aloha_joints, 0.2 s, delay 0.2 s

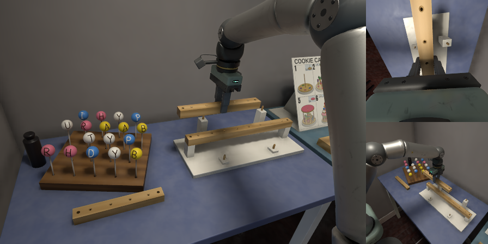R joints 16 32 7 79 -4 70 -97, 612 -114 198, -1 0 -100, 100 -3 -1, 31. Torso joints 532. Base. Camera 45 266 543, 78 -35 -52, -37 -93 6
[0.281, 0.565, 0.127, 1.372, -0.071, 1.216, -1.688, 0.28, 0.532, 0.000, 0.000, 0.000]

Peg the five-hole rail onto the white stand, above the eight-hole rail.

[0.362, 0.785, 0.112, 1.011, -0.087, 1.345, -1.811, 0.00, 0.532, 0.000, 0.000, 0.000]
